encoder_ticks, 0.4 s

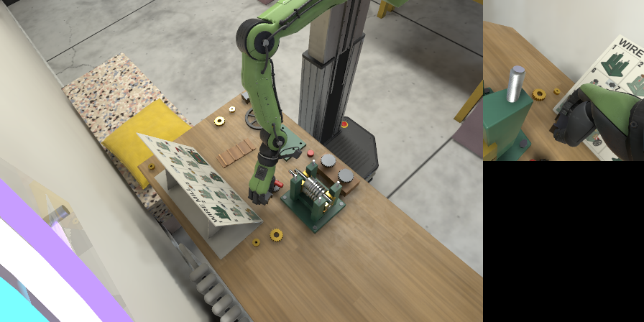R joints -63 77 84 -30 141, 194 -656 73, 7 -1 -100, 32 -95 3, 25, tips 16 26 124, 21 67 125, 4 66 125, -13 65 122. Torso joints 886. Base. Camera 547 -910 1071, -45 24 -86, 63 76 -11
1331,2927,2998,1710,3657,25,16,26,124,21,67,125,4,66,125,-13,65,122,886,0,0,2048

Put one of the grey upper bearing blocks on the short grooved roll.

1346,3000,2891,1987,3557,11,15,47,117,20,55,121,5,59,123,-12,63,121,886,0,0,2048
